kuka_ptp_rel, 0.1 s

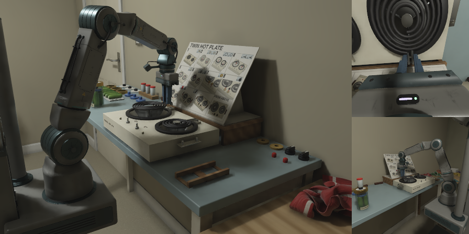R joints -10 17 14 94 -4 70 23, 514 173 109, -1 0 -100, -3 100 0, 17. Torso joints 379. Base. Camera -83 -899 412, 49 82 -29, 86 -51 0

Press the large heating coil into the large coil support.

PTP_REL {A1 0.01, A2 0.11, A3 0.00, A4 0.26, A5 0.04, A6 -0.28, A7 -0.02}
GRIP(0.0)
